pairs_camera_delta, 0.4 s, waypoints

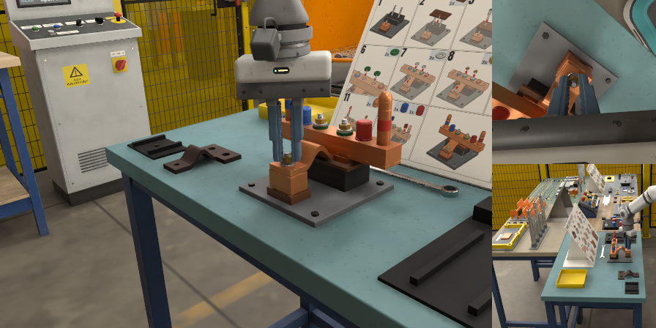R 53 -17 578, 7 93 36, -98 0 20, 12. Base. Camera 1120, -6 -93 -36

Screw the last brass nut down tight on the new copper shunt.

position x=-1 y=+0 z=-1 rotation rx=+3.8 ry=+52.0 rz=+20.1 grip=-12 | base forward=+0 left=+0 turn_left=+0.0
